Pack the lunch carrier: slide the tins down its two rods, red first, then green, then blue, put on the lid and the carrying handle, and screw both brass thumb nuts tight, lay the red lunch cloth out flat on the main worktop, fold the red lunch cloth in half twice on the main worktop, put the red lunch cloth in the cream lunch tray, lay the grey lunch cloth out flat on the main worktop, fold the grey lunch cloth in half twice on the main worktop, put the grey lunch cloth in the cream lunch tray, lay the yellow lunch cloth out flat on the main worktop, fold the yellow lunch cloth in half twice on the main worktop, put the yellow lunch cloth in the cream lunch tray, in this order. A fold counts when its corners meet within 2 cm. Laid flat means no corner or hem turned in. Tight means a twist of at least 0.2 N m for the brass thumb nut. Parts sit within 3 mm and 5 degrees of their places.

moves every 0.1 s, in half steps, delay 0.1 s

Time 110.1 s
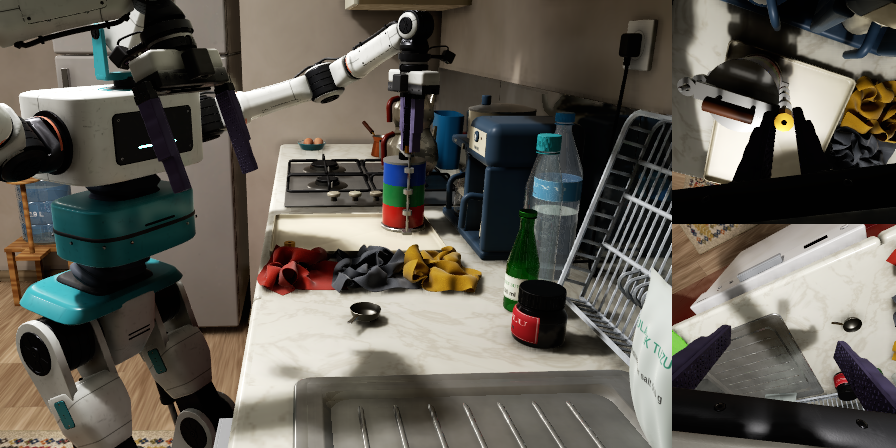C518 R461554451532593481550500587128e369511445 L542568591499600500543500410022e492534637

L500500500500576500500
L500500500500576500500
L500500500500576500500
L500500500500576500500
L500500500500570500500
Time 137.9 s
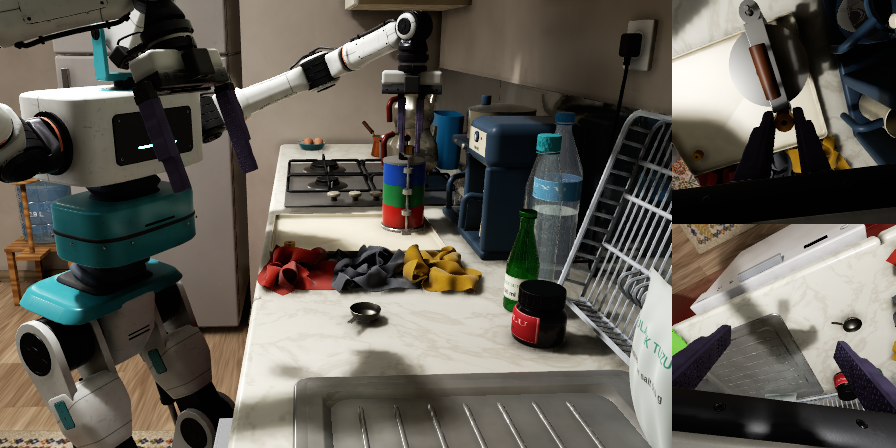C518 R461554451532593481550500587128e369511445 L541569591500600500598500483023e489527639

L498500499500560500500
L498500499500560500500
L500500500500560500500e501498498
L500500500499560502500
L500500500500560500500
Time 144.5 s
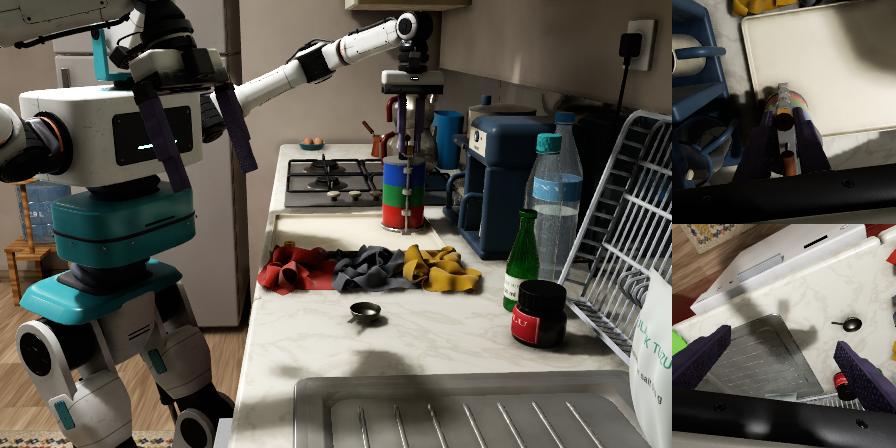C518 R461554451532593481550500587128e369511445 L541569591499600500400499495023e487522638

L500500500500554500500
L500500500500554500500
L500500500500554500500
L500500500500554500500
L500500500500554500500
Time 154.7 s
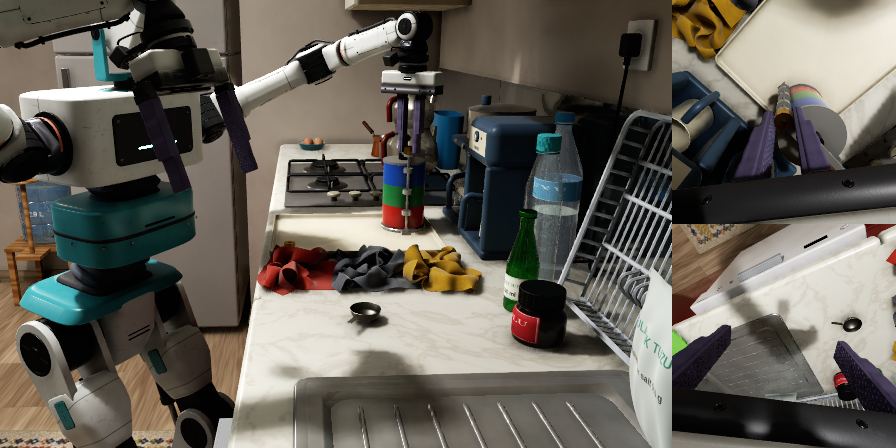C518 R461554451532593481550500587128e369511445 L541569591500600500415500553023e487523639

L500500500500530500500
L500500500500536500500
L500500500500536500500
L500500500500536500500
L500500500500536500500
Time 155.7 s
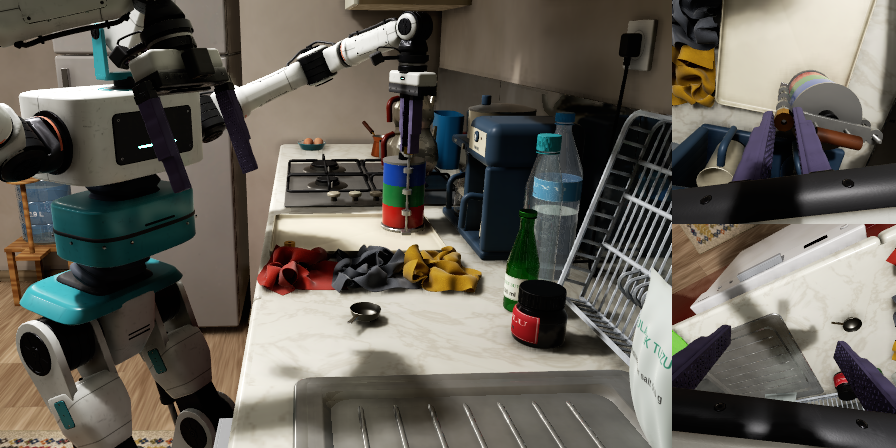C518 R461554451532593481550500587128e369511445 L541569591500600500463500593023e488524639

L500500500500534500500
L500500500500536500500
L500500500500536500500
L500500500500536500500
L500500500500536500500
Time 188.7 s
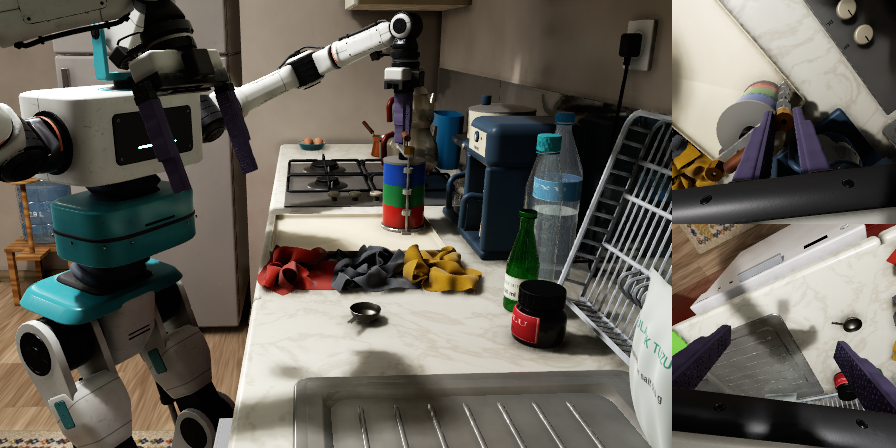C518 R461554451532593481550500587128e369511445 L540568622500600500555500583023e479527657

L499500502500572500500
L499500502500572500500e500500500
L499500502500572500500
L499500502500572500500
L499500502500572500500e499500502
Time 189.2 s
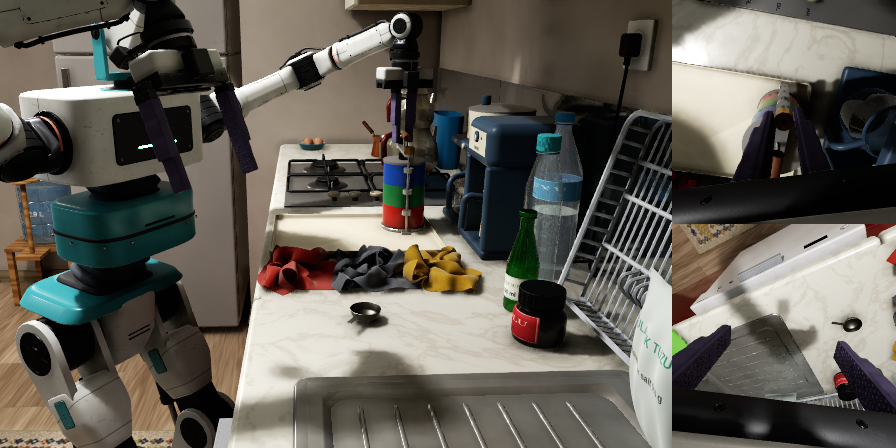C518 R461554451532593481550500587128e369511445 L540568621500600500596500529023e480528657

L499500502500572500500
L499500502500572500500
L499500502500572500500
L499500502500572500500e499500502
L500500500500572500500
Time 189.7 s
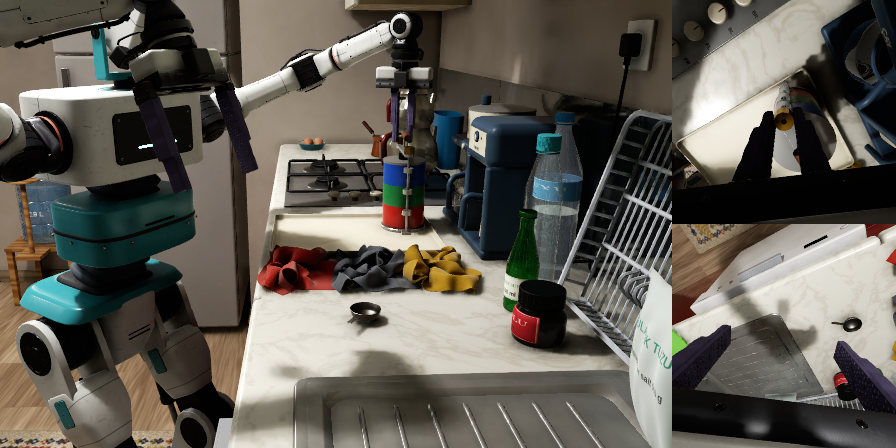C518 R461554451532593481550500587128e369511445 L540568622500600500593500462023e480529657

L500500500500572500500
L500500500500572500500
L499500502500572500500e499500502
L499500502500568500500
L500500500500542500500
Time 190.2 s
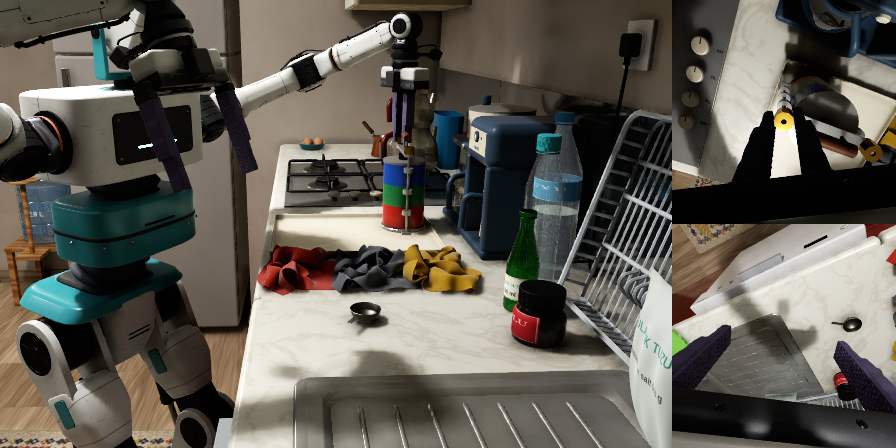C518 R461554451532593481550500587128e369511445 L540568622500600500548500412023e480529657

hold
hold
L500500500500500500510
L500500500500500500508
hold
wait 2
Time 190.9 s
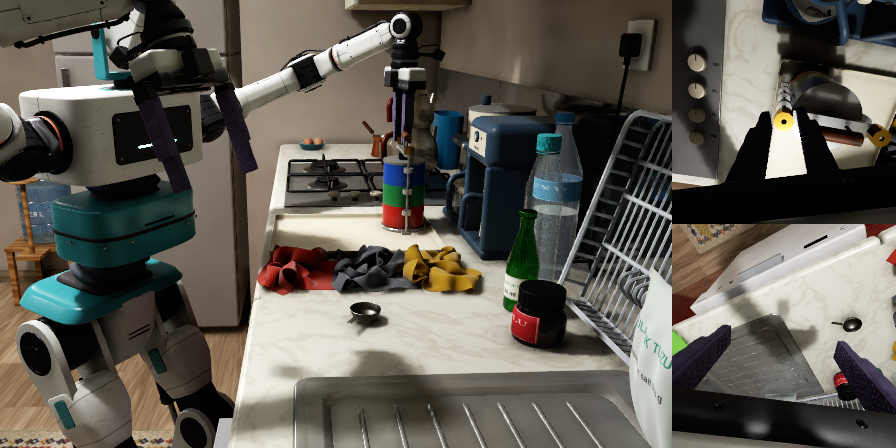C518 R461554451532593481550500587128e369511445 L540568622500600500537500407033e480529657

hold
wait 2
L500500500500460500500
L500500500500420500500e496496502
L500502500500404500500
L500500500500404500500
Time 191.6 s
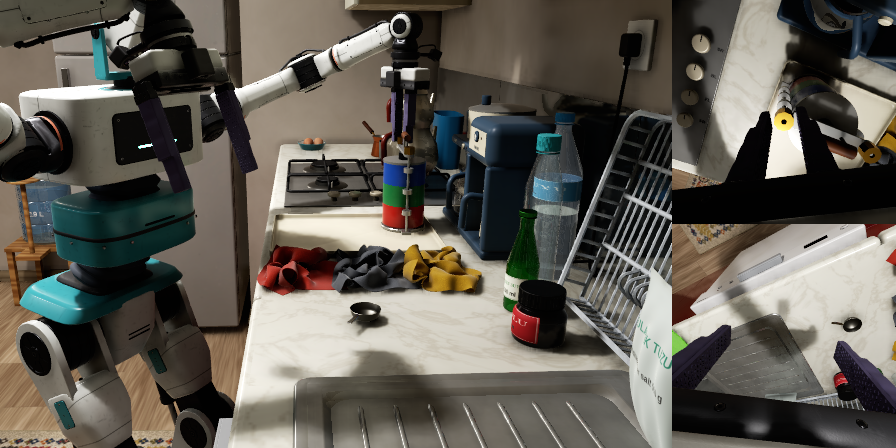C518 R461554451532593481550500587128e369511445 L540568622500600500562500422031e480529657

L502500501500404500500
L502500501500404500500e494492501
L499500502500404500500
L498498499500404500500
L500500500500404500500
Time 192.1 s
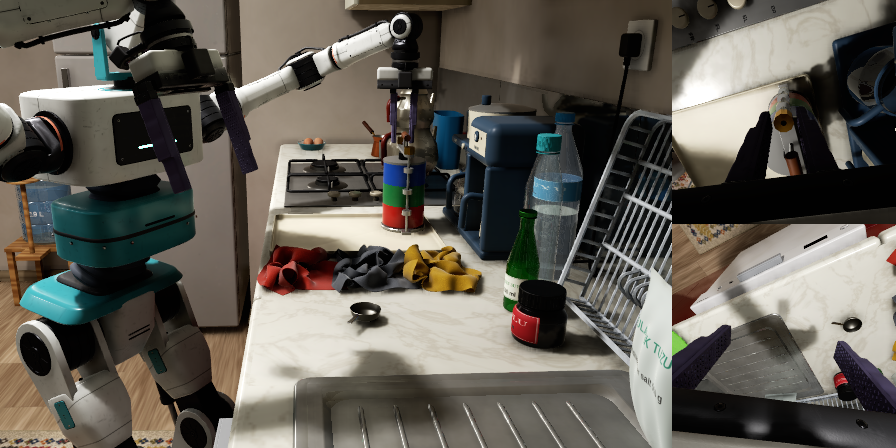C518 R461554451532593481550500587128e369511445 L540568622500600500600500502031e480528657

L500500500500404500500e497496500
L500500500500404500500
L500498500500404500500
L500500500499402502500e498494499
L500502500499402502500
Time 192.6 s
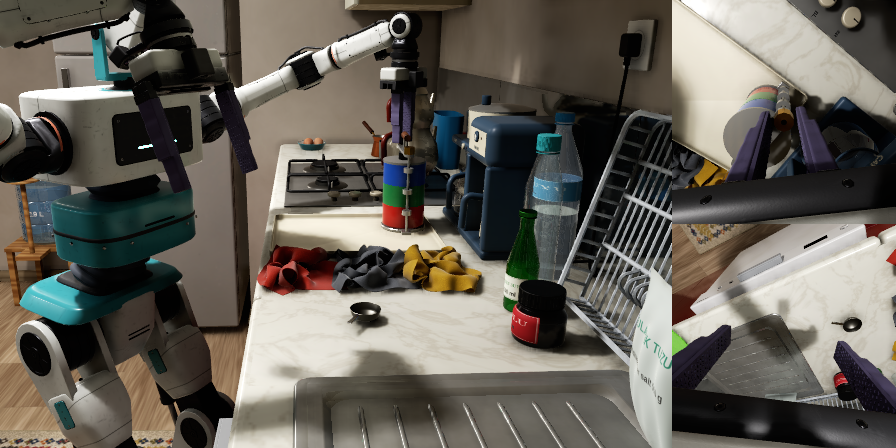C518 R460554451532593481550500587128e369511445 L540568622500600500559500580031e479527657

L500500500500404500500
L500500500500404500500
L500500500500404500500e497494500
L500500500500404500500
L498500499500404500500
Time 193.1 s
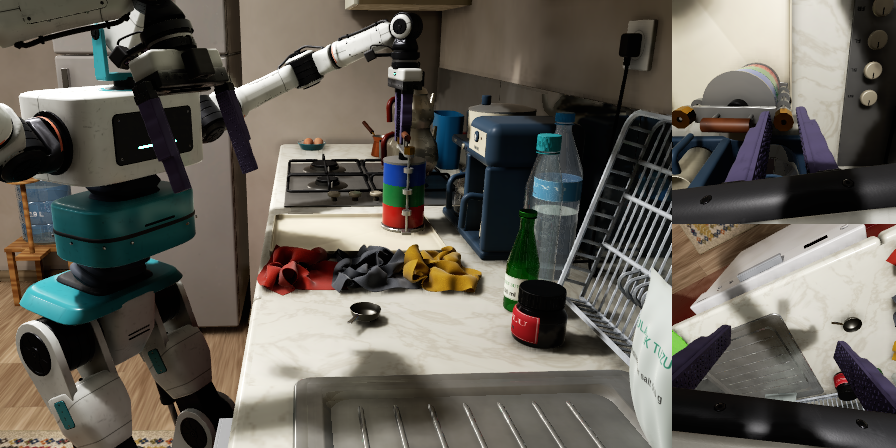C518 R461554451532593481550500587128e369511445 L540568622500600500472500596031e479526657

L500500500500404500500e497494500
L500500500500404500500
L500500500500404500500
L500502500500404500500e497496500
L502500501498410499500
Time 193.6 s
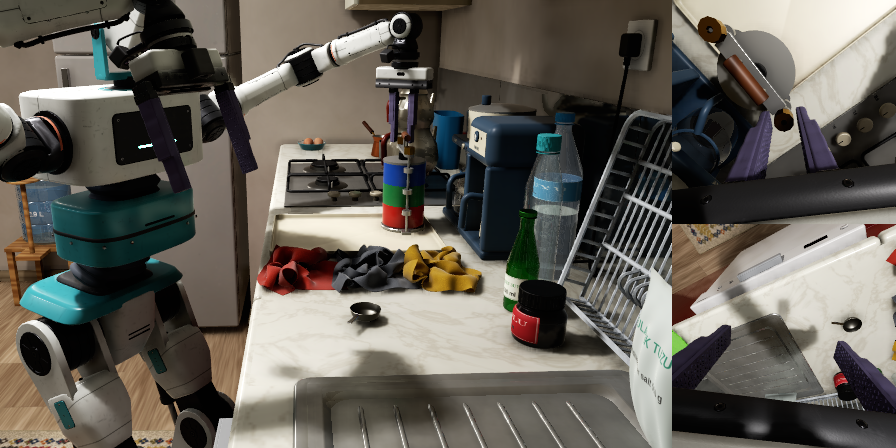C518 R461554451532593481550500587128e369511445 L540568621500600500407500536031e479525657

L500498500498444499500
hold
hold
hold
L500500500500500500469
hold
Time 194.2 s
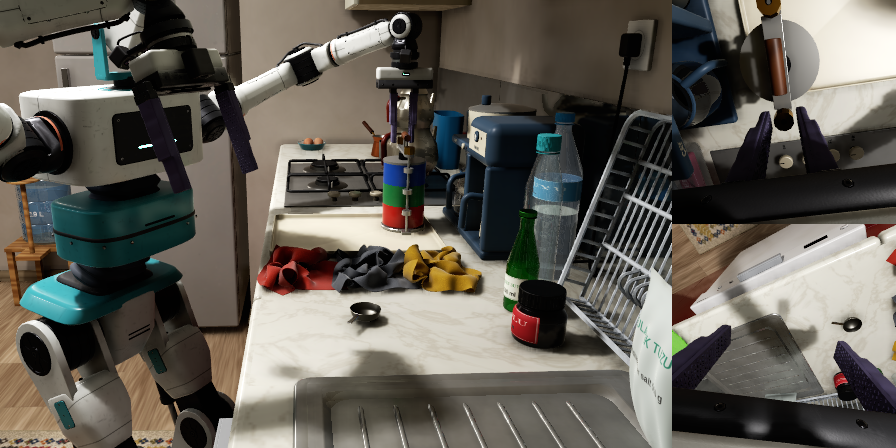C518 R461554451532593481550500587128e369511445 L540568622500600500400500494031e478525657

hold
hold
hold
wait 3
L500500500500530500500
L500500500500562500500
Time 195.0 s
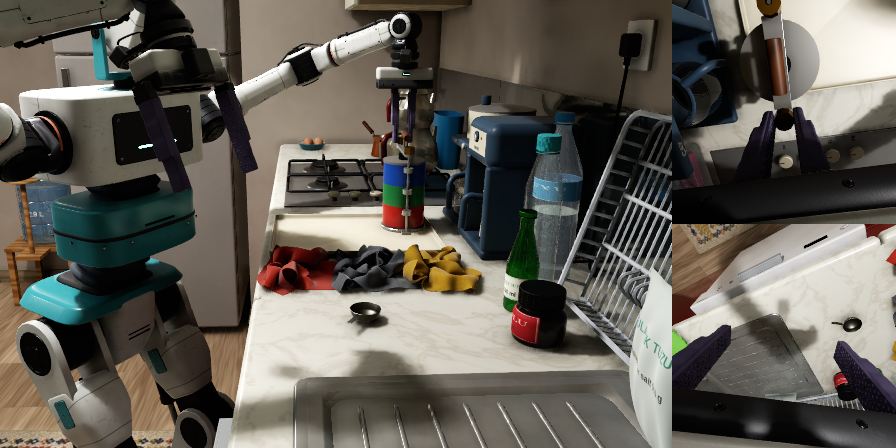C518 R461554451532593481550500587128e369511445 L540568622500600500400500497023e478525657

L500500500500572500500e501498498
L500500500500572500500
L500500500500572500500
L500500500500572500500
L500500500500572500500
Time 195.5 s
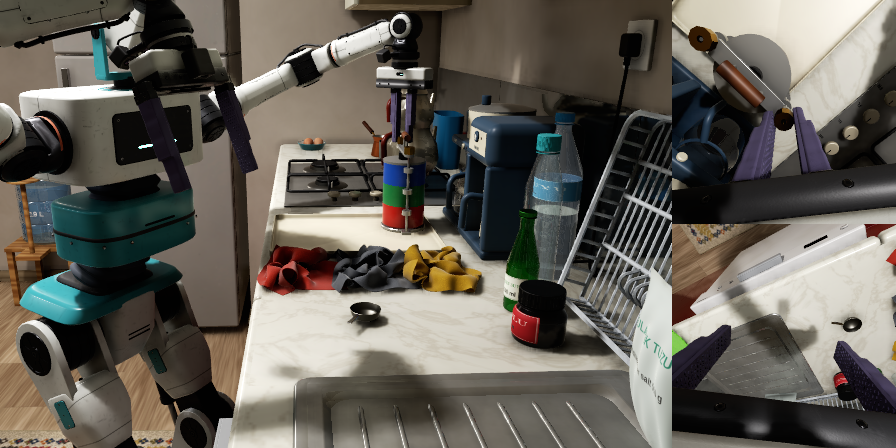C518 R461554451532593481550500587128e369511445 L540568622500600500420500560023e479526657

L500500500500572500500e501500498
L500500500500572500500
L500500500500572500500
L500500500500572500500
L499500502500572500500e500498500
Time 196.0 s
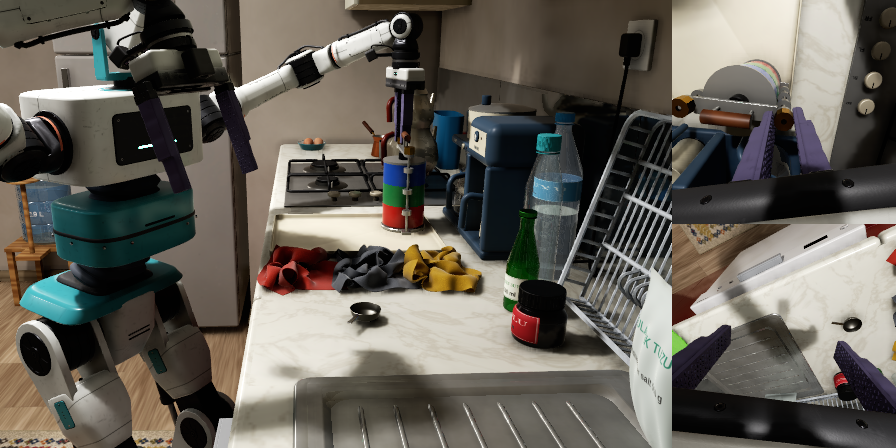C518 R461554451532593481550500587128e369511445 L540568622500600500477500597023e479527657

L499500502500572500500
L500500500500572500500
L500500500500572500500
L499500502500572500500
L499500502500572500500e496496502
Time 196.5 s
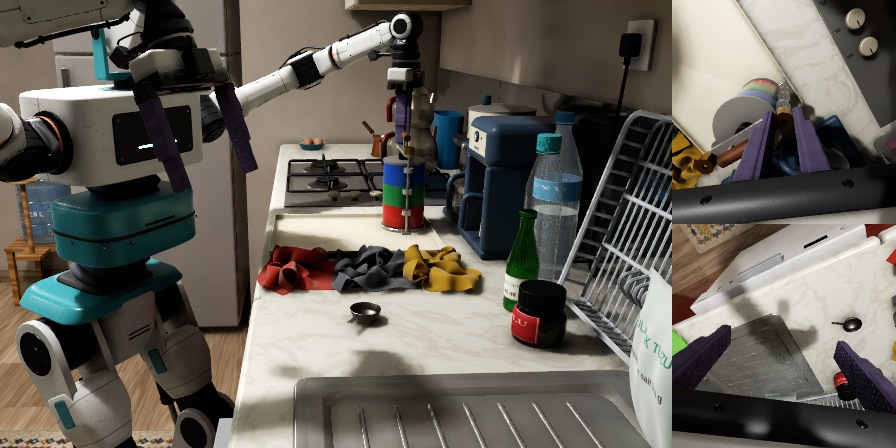C518 R461554451532593481550500587128e369511445 L540568622500600500544500590023e480527657

L499500502500572500500
L500500500500572500500
L499500502500572500500
L499500502498572499500
L499500502500572500500
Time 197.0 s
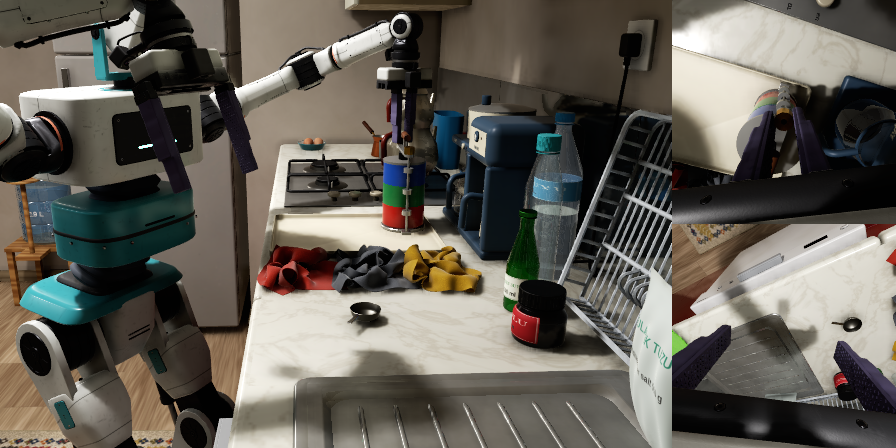C518 R461554451532593481550500587128e369511445 L540568622500600500591500542023e480528657

L499500502500572500500e500498500
L499500502500572500500
L500500500500572500500
L500500500500572500500
L499500502500572500500
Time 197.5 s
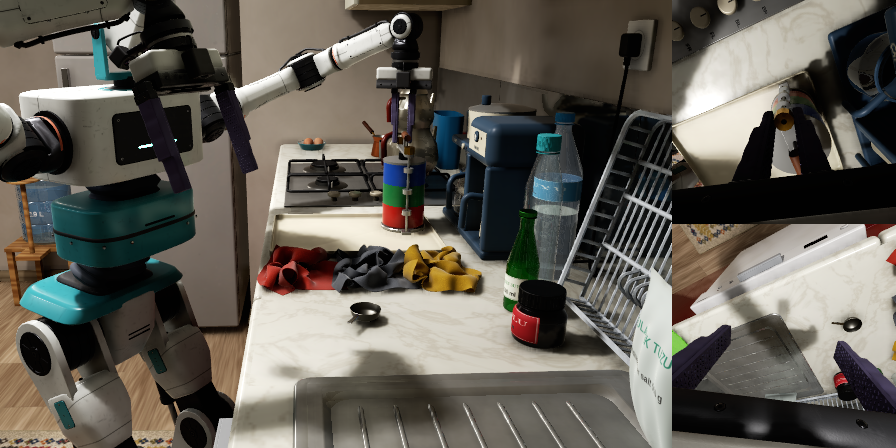C518 R461554451532593481550500587128e369511445 L540568621500600500597500475023e480528657

L499500502500572500500e500500500
L500500500500572500500
L500500500500572500500
L500500500500572500500e500500500
L500500500498566499500
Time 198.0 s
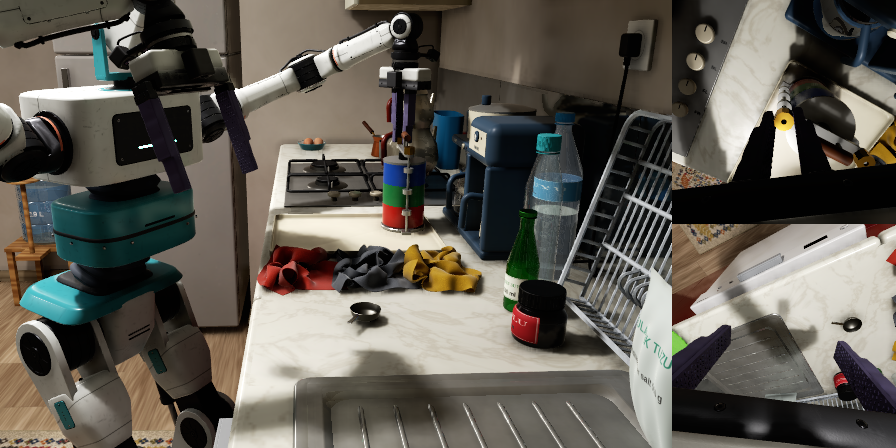C518 R461554451532593481550500587128e369511445 L540568622500600500559500419023e480529657

L500500500498540499500
L500500500500514500500
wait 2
L500500500500500500510
L500500500500500500508
hold
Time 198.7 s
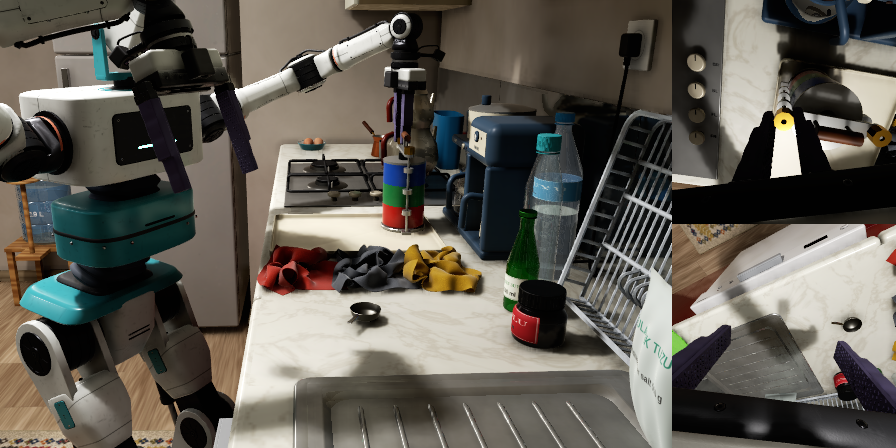C518 R461554451532593481550500587128e369511445 L540568622500600500537500407023e480529657

hold
hold
hold
hold
hold
L500500500500460500500
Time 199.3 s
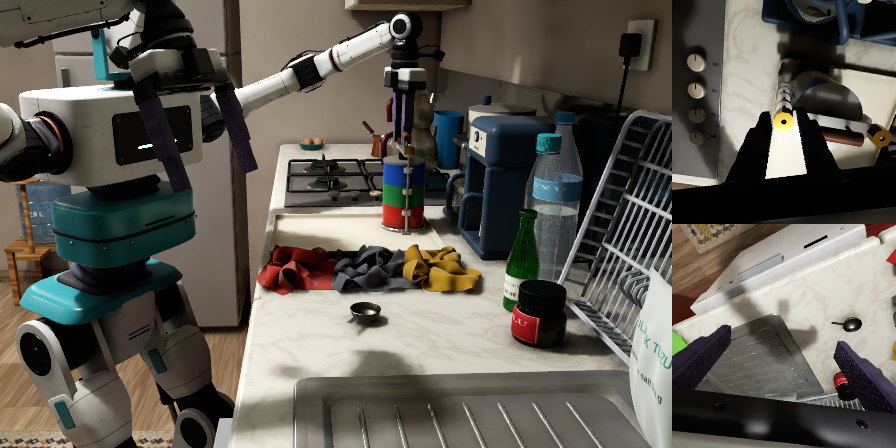C518 R461554451532593481550500587128e369511445 L540568622500600500537500407031e480529657

L500500500500418500500e496494502
L500500500500404500500
L500500500500404500500
L502500501500404500500
L502500501500404500500e497494500
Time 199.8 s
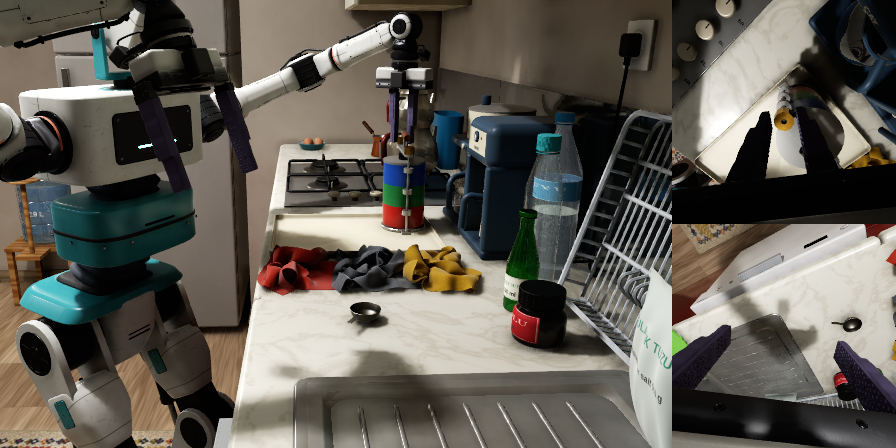C518 R461554451532593481550500587128e369511445 L540568622500600500591500458031e480529657

L499500502500404500500
L497500500500404500500
L500500500500404500500
L500500500500404500500e500492497
L500500500499404502500
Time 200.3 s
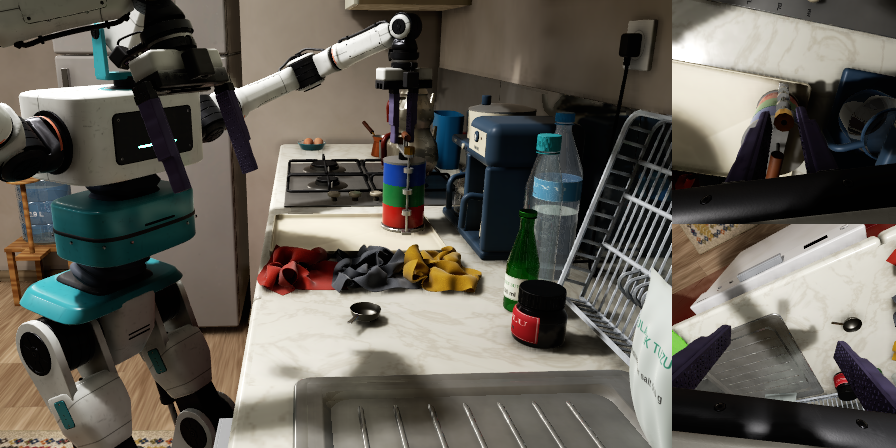C518 R461554451532593481550500587128e369511445 L540568622500600500589500546031e480528657

L500500500499404502500
L500500500500404500500e498494499
L500500500500404500500
L500500500500404500500
L500500500500402500500
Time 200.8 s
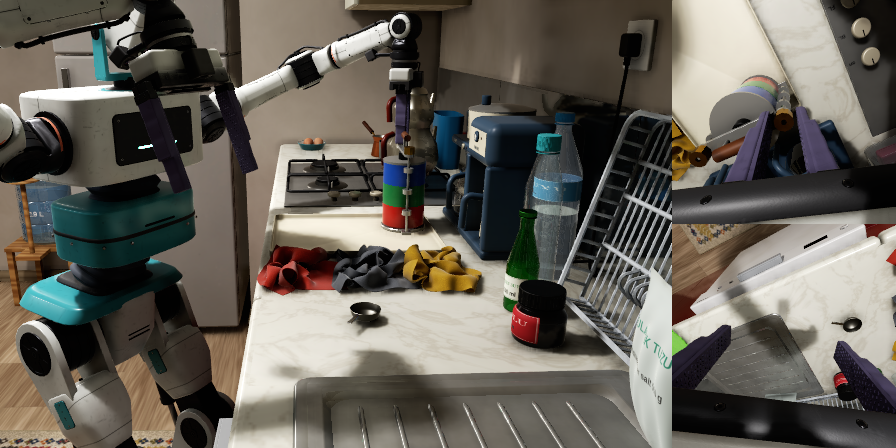C518 R461554451532593481550500587128e369511445 L540568622500600500518500598031e479527657

L500500500500402500500e498492499
L500500500499404502500
L500500500499404502500
L500500500500404500500e497494500
L500500500500404500500
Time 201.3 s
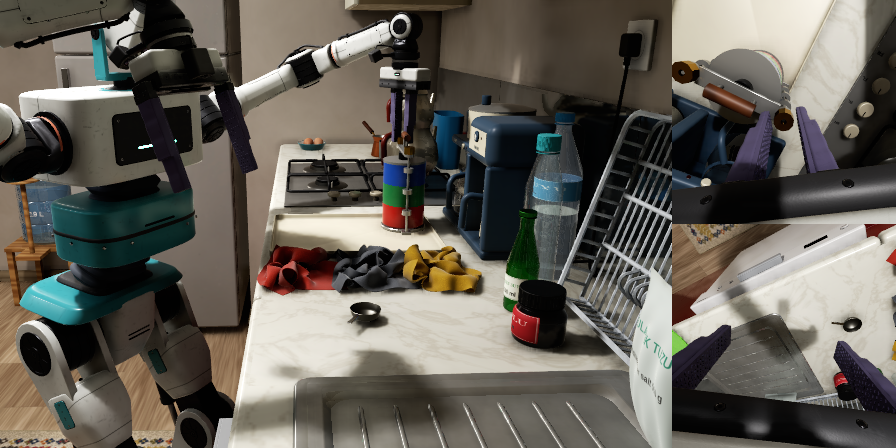C518 R461554451532593481550500587128e369511445 L540568622500600500432500574031e479526657

L500500500500404500500
L500502500500404500500
L500500500500410500500e498492499
L500500500500444500500
hold
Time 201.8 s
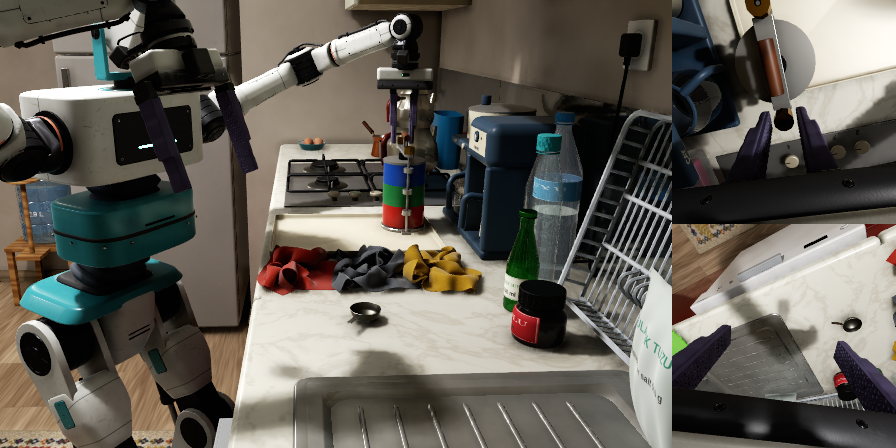C518 R461554451532593481550500587128e369511445 L540568622500600500400500497031e478525657

L500500500
hold
L500500500500500500469
hold
L500500500
hold
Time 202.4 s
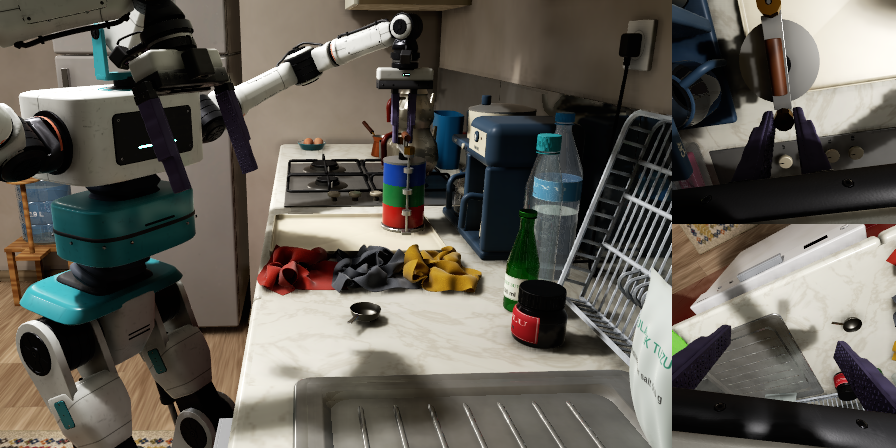C518 R461554451532593481550500587128e369511445 L540568622500600500400500494023e478525657

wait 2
L500500500500530500500
L500500500500562500500
L500500500500572500500
L500500500500572500500e500500500
L500500500500572500500
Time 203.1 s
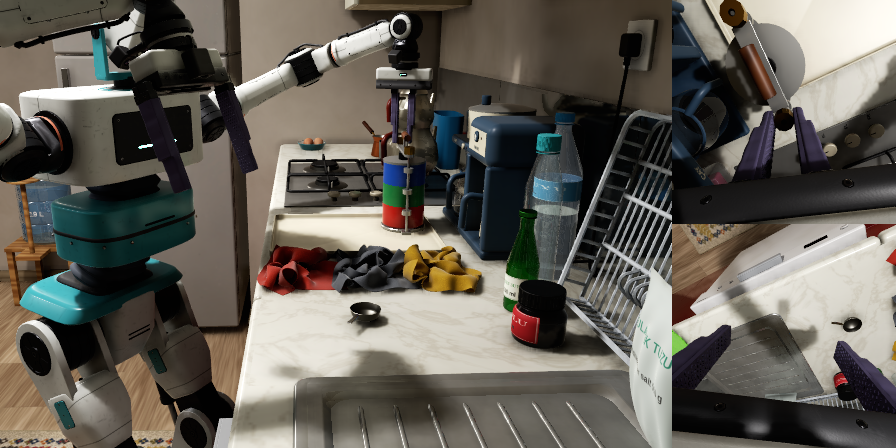C518 R461554451532593481550500587128e369511445 L540568622500600500405500530023e479526657

L500500500500572500500
L500500500500572500500
L500500500500572500500e500500500
L500500500500572500500
L500500500500572500500
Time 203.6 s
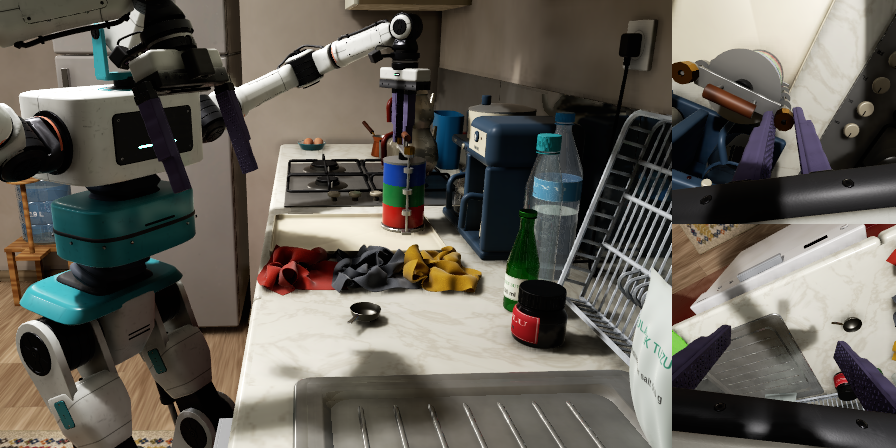C518 R461554451532593481550500587128e369511445 L540568622500600500445500584023e479526657

L500500500500572500500
L500500500500572500500
L500500500500572500500e497498500
L500500500500572500500
L500500500500572500500
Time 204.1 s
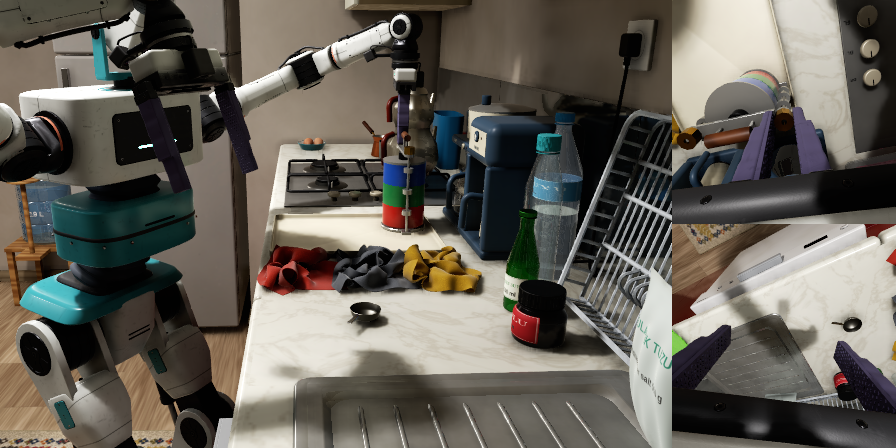C518 R461554451532593481550500587128e369511445 L540568622500600500511500599023e479527657

L499500502500572500500
L499500502500572500500
L500500500500572500500e500498500
L500500500500572500500
L500500500500572500500
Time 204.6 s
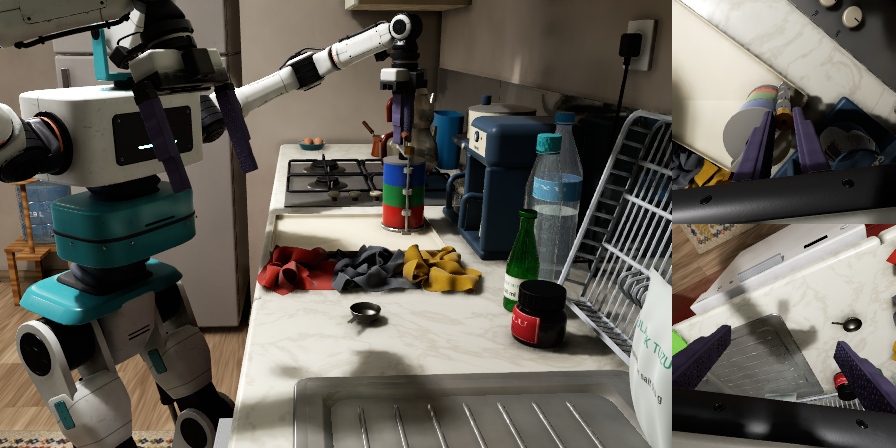C518 R461554451532593481550500587128e369511445 L540568622500600500572500570023e479528657

L499500502500572500500
L499500502500572500500
L500500500500572500500e497496500
L500500500500572500500
L500500500500572500500
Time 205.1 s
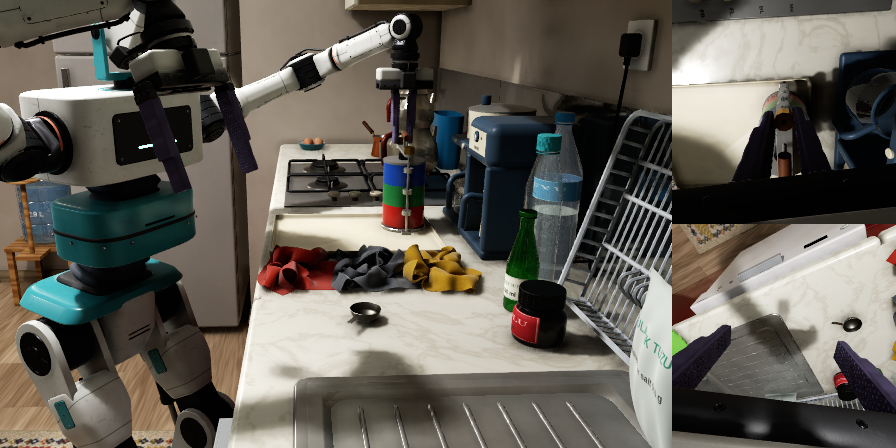C518 R461554451532593481550500587128e369511445 L540568622500600500600500509023e480528657

L500500500500572500500
L499500502500572500500
L500500500500572500500
L500500500500572500500e500498500
L500500500500572500500
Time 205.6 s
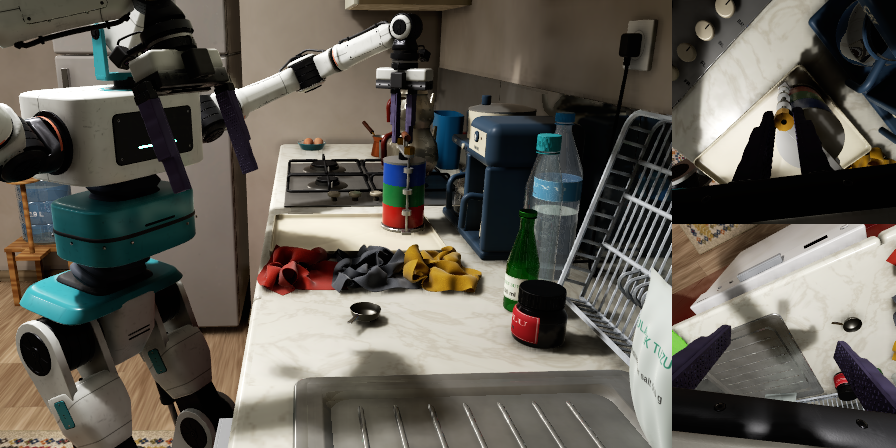C518 R461554451532593481550500587128e369511445 L540568622500600500582500443023e480529657

L500500500500572500500
L500500500500566500500
L500500500500540500500
L500500500500514500500
hold
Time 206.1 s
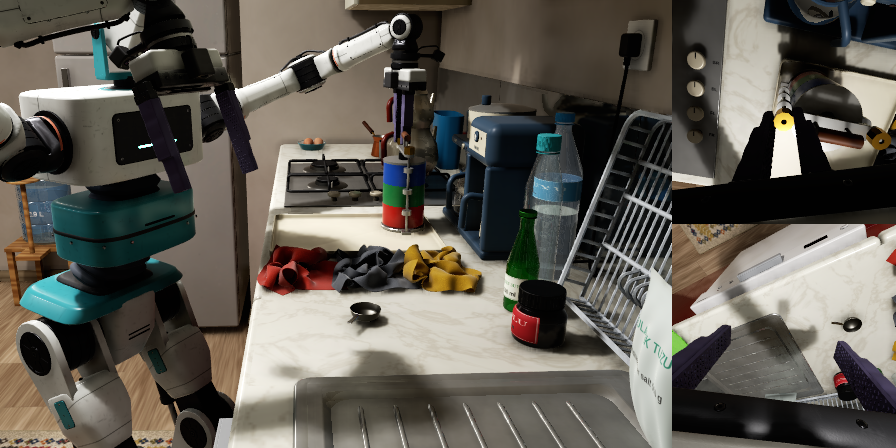C518 R461554451532593481550500587128e369511445 L540569622500600500538500407023e480530657

hold
L500500500500500500510
L500500500500500500508
hold
hold
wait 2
